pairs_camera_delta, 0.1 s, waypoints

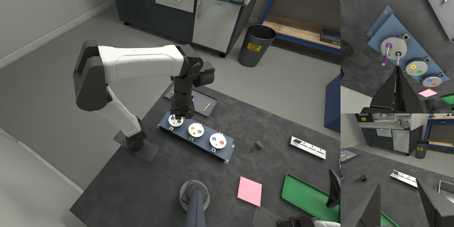R 542 178 489, -5 -65 76, 99 -15 -6, 75. L 38 0 626, 1 75 66, 100 -5 4, 4. Camera 633, 0 -56 -83

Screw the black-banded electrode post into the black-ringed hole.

R: position x=+0 y=+0 z=+0 rotation rx=+0.0 ry=+0.1 rz=+0.0 | L: position x=+0 y=+0 z=+0 rotation rx=+0.0 ry=+1.0 rz=+1.5 grip=-4
